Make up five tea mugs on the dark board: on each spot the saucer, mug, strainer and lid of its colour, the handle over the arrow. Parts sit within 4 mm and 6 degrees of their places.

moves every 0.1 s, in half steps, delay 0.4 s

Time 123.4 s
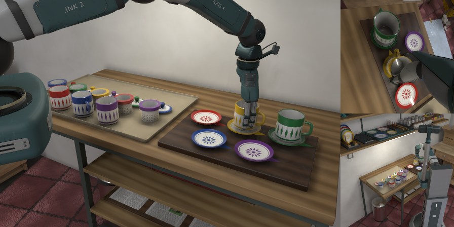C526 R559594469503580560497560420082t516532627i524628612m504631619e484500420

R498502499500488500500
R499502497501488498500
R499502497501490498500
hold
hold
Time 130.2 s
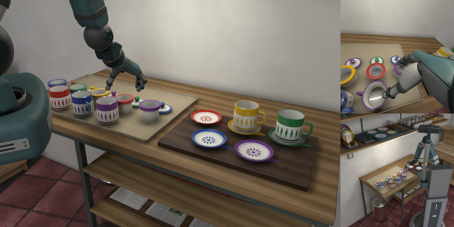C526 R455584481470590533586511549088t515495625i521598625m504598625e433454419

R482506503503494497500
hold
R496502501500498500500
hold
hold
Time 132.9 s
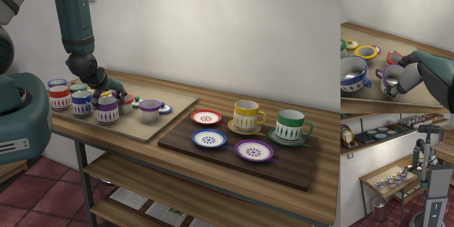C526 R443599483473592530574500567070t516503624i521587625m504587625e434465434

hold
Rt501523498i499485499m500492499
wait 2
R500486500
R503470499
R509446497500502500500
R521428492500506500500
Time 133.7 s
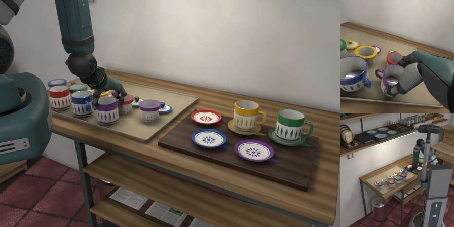C526 R443599483473592530574500567066t515505624i521585625m504586625e434465434

R548428479500514500500
R575440467500522500500
R594458460500528500500
R602470456500530500500
R605482453500530500500
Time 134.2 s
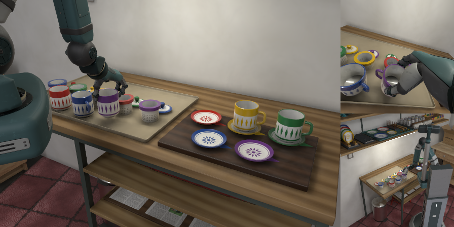C526 R446587482474592531576500565066t515505624i521585625m504586625e431455420

R605488451500528500500
R606492449499528497500
R606494447501528498500
R607498445500528500500
R608502443500528500500
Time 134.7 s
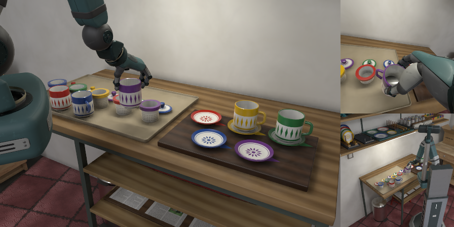C526 R470579472482591536590501543066t515505624i521585625m504586625e436450409

R606504443498526499500
R606506441499526497500
R604506440501526498500
R603510440500524500500
R603510438498522499500
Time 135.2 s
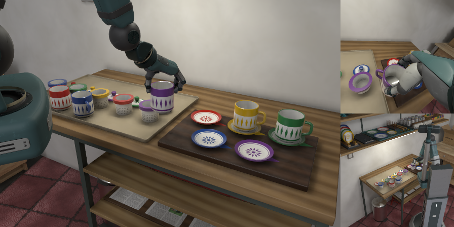C526 R497578459491591539598501520066t515505624i521585625m504586625e445452405

R603512438499522497500
R603516438501522498500
R601518439500520500500
R598520440500518500500
R594522441499516497500
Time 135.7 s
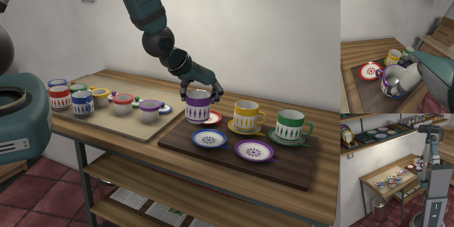C526 R524580445500592540600501499066t515505624i521585625m504586625e457457401

R579522449499514497500
R563520459501510498500
R540514473500506500500
R519508485500504500500
R507502492
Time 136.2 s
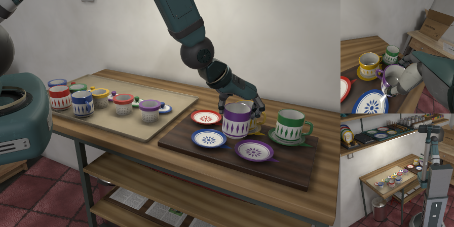C526 R549585431507592539598500482066t515505624i521585625m504586625e470466397

hold
R501500498
hold
hold
hold
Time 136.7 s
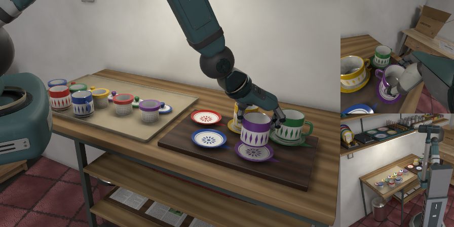C526 R556588427509592539597500478066t515505624i521585625m504586625e474469396

R500506500
R501514503
R501522503
R500524500
R498520499
R500510500
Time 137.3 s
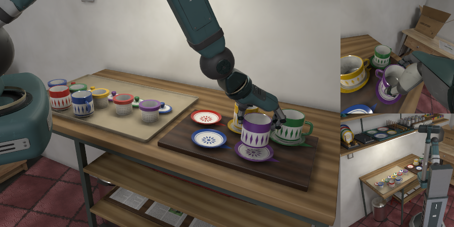C526 R557589427509592539597500478066t515505624i521585625m504586625e475470396

hold
hold
hold
R500500500t501512500i500492500m500496500
Rt499500500i500500501m500499500
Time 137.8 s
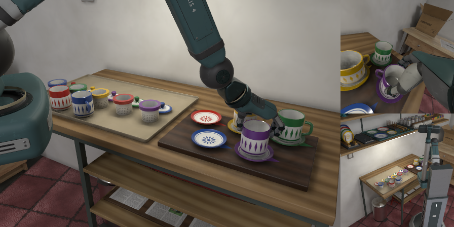C526 R557594427509592539598500478066t515505624i521585625m504586625e477473397

Rt500498500i500502500m500502500
Rt500496500i500504500m500504500
Rt500491500i500512499m500511500
Rt501480496i500519498m500522498
Rt500476493i500529490m500526493
Rt501473487i500531483m500528486
Rt500479486
Rt500487488i500514489m500513491
Rt498494493m500508494
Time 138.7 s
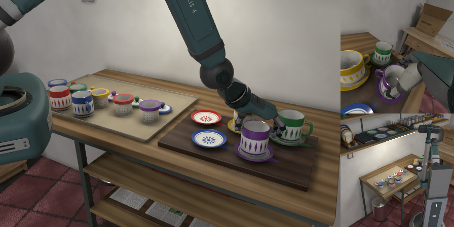C526 R557594427509592539598500478096t515489623i521601625m504603625e477473397

Rt500498497
hold
hold
R500492500
R500478500
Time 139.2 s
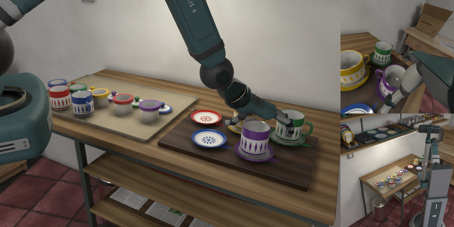C526 R557594427509592539598500478096t515464607i521630607m504629609e477473397

R498462499499500504500
R497448501498502512500
R497450503497504522500
R494464505496504532500
R494478506494506538500
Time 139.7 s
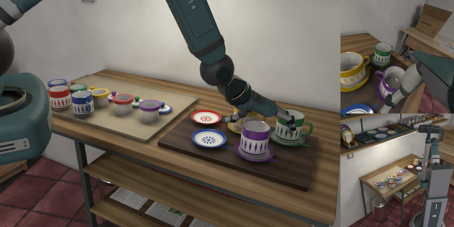C526 R557590427508592539598501478096t516464607i521630607m504630608e475470396

R494482506494506540500
R494482506493506537500
R494484505493506537500
R496486505492508539500
R498486508492508539500
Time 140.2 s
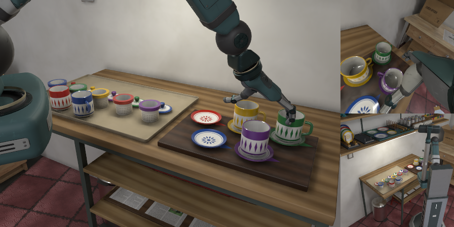C526 R554581428483592536592527473096t516464606i521630607m504630608e472467396

R498488508491506535500
R496490505493504529500
R497494503494504519500
R497496501496502511500
hold
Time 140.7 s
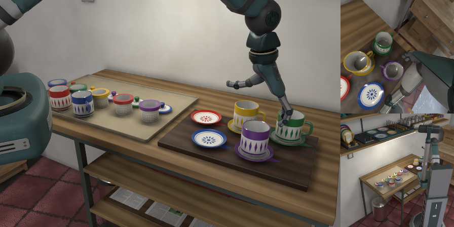C526 R552577430456584531576554464096t516464606i521630607m504630608e478474398

R500500500499500502500
hold
hold
hold
Rt503505506i504500501m501497504
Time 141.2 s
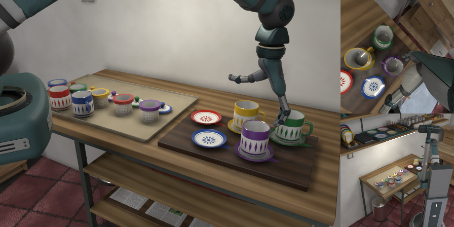C526 R551576430448580529570560461096t516464606i521630607m504630608e480478399

Rt504512510
Ri503501500m501497504
Rt502512508i501502499m500497504
Rt499520510m500497504
Rt498520509i500502499
Rt495521507i500502499m500500501
Rt492523504m500502500
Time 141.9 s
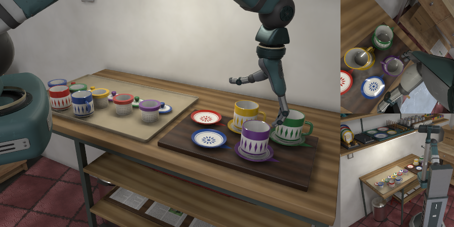C526 R551576430448580529570560461096t519475616i525631607m504627613e480478399

Rt494522503i500502499
Rt498520502i500502499m500502500
Rt500512501m500502500
Ri501502498m500503500
R500502500i501503498
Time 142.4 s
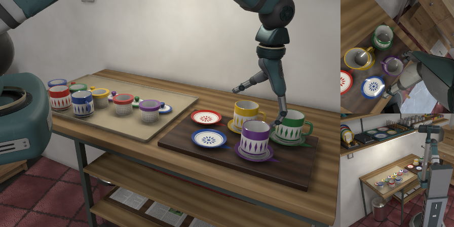C526 R551576430448580529570560461096t512507627i525634606m504627616e480478399

R500512500m500503500
R500526500m500503499
R500548500t500499500i500501499m500503499
R500566500m500504499
R497568501
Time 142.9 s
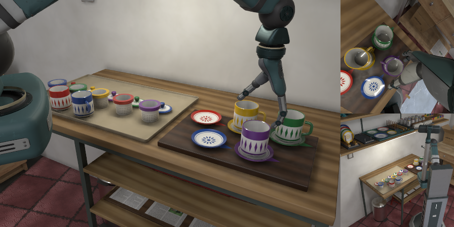C526 R551576430448580529570560461096t511519628i526638603m504630615e481478400

R495560503m500503499
R495538503m500503499
R497520501m500504499
Rm500503499
R500504500m500504498
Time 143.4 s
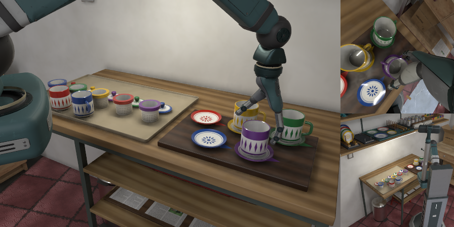C526 R551590430447580529570560461096t512518628i526639602m504636614e485485401

Rm500504497
hold
Rm500503498
Rm500502499
Rt506496500i499496504m500492506
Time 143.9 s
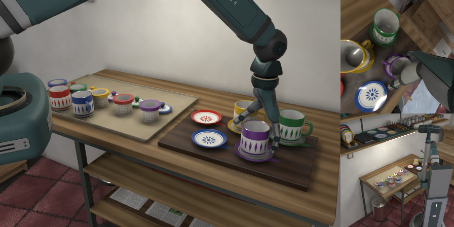C526 R551595430448580529570560461096t512518628i526639602m504641612e485486401

Rt503497500i498497504
Rt500496500m500490507
Rt498512500i499497504m500490506
Rt500522499i499495505
Rt501522498i499493506m500494503
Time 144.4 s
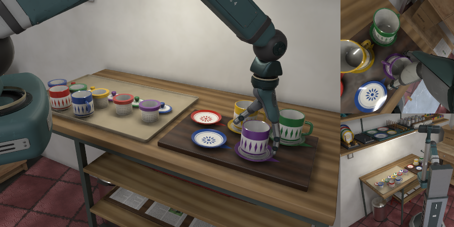C526 R551595430448580529570560461096t515515628i525637605m504637615e485486401

Rt503521497i499491507m500493503
Rt502521496i499492506m500491504
Rt503521495i499492506m500490505
Rt502521495i500491506m500490505
Rt500521495m500490505
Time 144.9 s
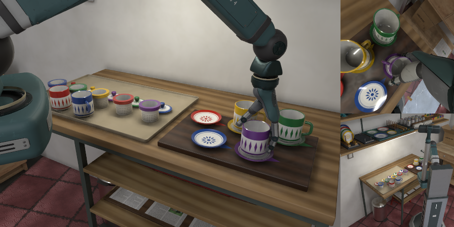C526 R551594430448580529570560461087t514529628i524630611m504632618e485486401

Rt498521495i500494504m501490505
Rt498521495m501490505
hold
R499502502499504502500
R499502502499510502500
R501502503499518502500
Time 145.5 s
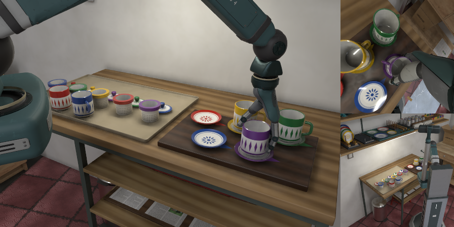C526 R551594430448580530570560461084t513530627i524627613m504631619e485486401

R501502503500526500500
R503500503500534500500
R503500503499538502500
R503500503499538502500
R503500503500538500500
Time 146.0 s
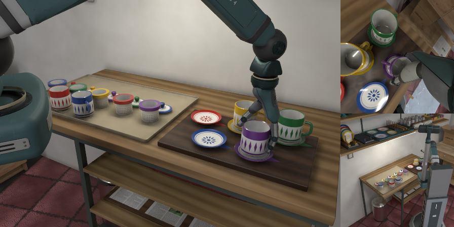C526 R551594431451580534566560455084t512531627i524627613m505631619e485486401

R504500501500540500500
R506500502500540500500
R506500502500538500500
R506500502500538500500
R506500502500538500500
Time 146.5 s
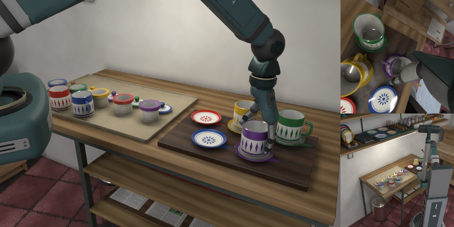C526 R553594432465580549547560435084t512531627i524627613m505631619e484485401

R506500502500538500500
R504500499500538500500
R504500499500538500500
R504500499500538500500
R506500500500538500500
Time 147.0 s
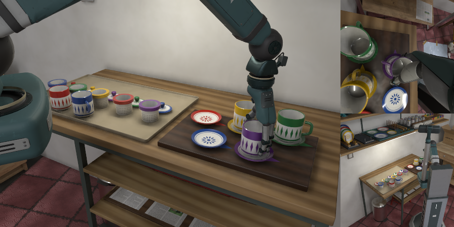C526 R555594433484580558522560423084t512531627i524627613m505631619e484484402

R507500498500538500500
R505500497500538500500
R505500497500538500500
R505500497500538500500
R505502497500538500500
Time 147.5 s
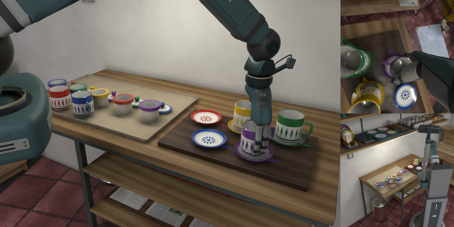C526 R557594433505580560494560420084t512531627i524627613m505631619e484484402

R505502497500538500500
R505502497500538500500
R503502497500538500500
R503502497501538498500
R503502497501536498500
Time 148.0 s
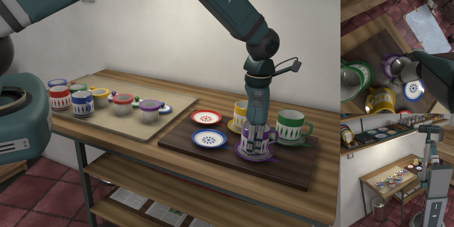C526 R560594432525580555467560428084t512531627i524627613m505631619e484484403

R503502499501532498500
R503502499500526500500
R502502501500516500500
hold
R502502501501502498500
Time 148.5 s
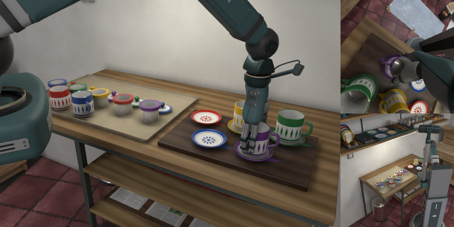C526 R561594430542580543445561443084t512531627i525627613m505631619e484485403

hold
hold
R501502503501500498500
hold
hold
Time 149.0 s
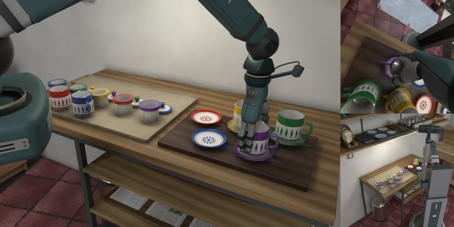C526 R562594430546580538439560449084t512531627i525627613m505631619e484485404

R503502503
R505502504500500500500
hold
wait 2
R501502498
R502502494500500500500
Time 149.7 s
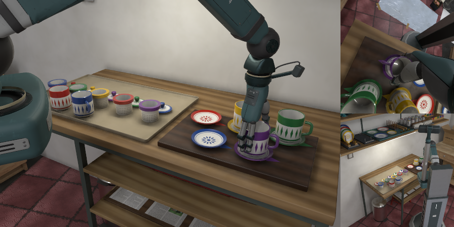C526 R562594430546580538438560449084t512531627i524627613m504631619e484486404

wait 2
R501500503
R501500504
hold
R501502503
hold
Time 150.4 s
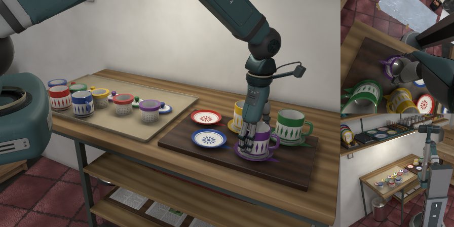C526 R562594430546581538437559449084t512531627i524627613m504631619e484486404

hold
R500500500t501516497i499496503m500496502
R499500497t500505499i500499501m500499501
Rt500499500i500501499m500501499
R499500497t501497499i500502498m500503497
R497500497t501496498i500504496m500505496
Rt502479495i498508491m500504492
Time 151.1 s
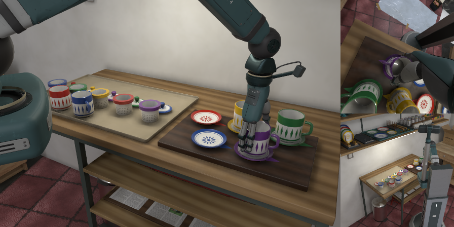C526 R562594430546581538438559449085t511530627i524628612m504632618e484486404

R496496499t504463494i497505490m500503489
R497490497t503450490i498505492m500498492
R497472497t502457488i499498499m500497496
R498454499t500468483i500498502m500496500
R498444499t498484487i499496503m500497501
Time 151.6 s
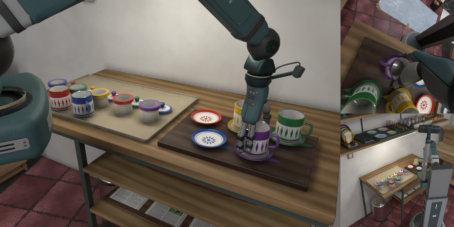C526 R562594430546580538438560449096t513518625i523632608m504636613e484485403

R500444500t499493493
R500460500t500499497i500499501
R500480500i500499501
R502492501
R502496501
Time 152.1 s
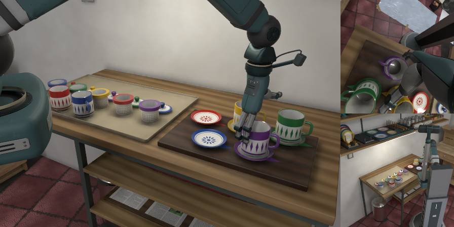C526 R561584429546580538438560449096t514464607i521631606m504632607e480479402

hold
hold
R493492502500496500500t500507508i500488510m500487510
R486484506501492498500t500512510
R469480513501482496500i500488510m500488510
